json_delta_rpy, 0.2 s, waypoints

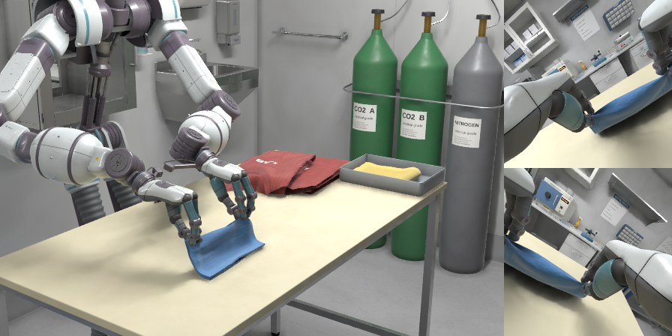R 807 -492 90, 44 -1 -90, 90 0 44, 0, tips 22 44 154, 31 63 155, 6 63 154. L 805 -291 91, 44 0 -90, -90 0 -44, 0, tips 22 -45 154, 29 -67 156, 6 -62 154. Base. Camera 1875 -1728 764, -56 78 -29, 81 58 0

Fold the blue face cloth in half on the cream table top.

{"right": {"position": {"x": -0.3, "y": -6.4, "z": 0.0}, "thumb": {"thumb_x": 1.7, "thumb_y": 23.2, "thumb_z": -7.8}, "index": {"index_x": -1.3, "index_y": -11.5, "index_z": -4.9}, "middle": {"middle_x": 0.4, "middle_y": -5.3, "middle_z": -2.7}}, "left": {"position": {"x": -1.0, "y": -5.6, "z": 0.0}, "rotation": {"roll": -0.1, "pitch": 0.2, "yaw": -0.1}, "thumb": {"thumb_x": 1.4, "thumb_y": -18.9, "thumb_z": -6.4}, "index": {"index_x": -0.6, "index_y": 15.6, "index_z": -6.1}, "middle": {"middle_x": 0.1, "middle_y": 3.6, "middle_z": -2.1}}}
